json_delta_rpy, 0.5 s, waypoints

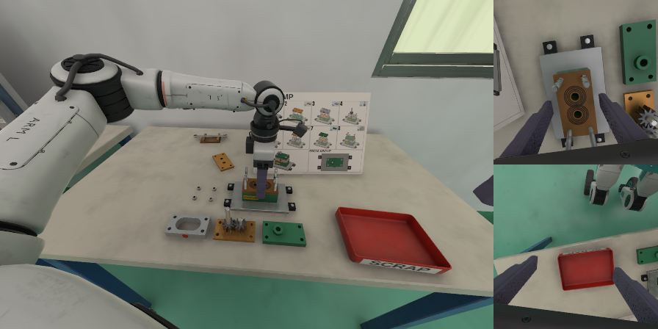R 400 -259 273, 0 1 -100, 0 100 1, 128. L 501 142 63, 0 0 -100, -94 -33 0, 78. Base. Head 24 38. Camera 149 35 429, 72 32 -62, 40 -92 0

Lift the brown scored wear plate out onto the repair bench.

{"right": {"position": {"x": 0.1, "y": 0.1, "z": 0.0}}, "left": {"position": {"x": -0.5, "y": -0.3, "z": -0.1}, "grip": 0.37}, "head": {"pan": -0.1, "tilt": -0.1}}
